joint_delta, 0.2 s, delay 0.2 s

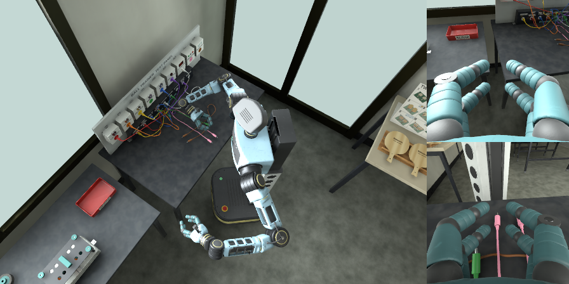R joints 1 63 -25 93 121 -111 -30, 230 -279 73, -67 67 -31, 71 71 0, 21, tips 19 -19 131, 19 19 132, -19 19 131, -19 -19 131. L joints -47 54 56 119 123 -64 31, 403 357 254, 58 -70 -42, -77 -64 0, 21, tips 19 19 131, 19 -19 131, -19 -19 131, -19 19 131. Torso joints 663. Base. Camera 343 672 1731, -7 -45 -89, -99 11 3

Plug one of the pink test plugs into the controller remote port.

R494495443499478555463487t500504499i500494499m500494499r500505499 L500500500500500500499501t500500500i500500500m500500500r500500500 B500500500
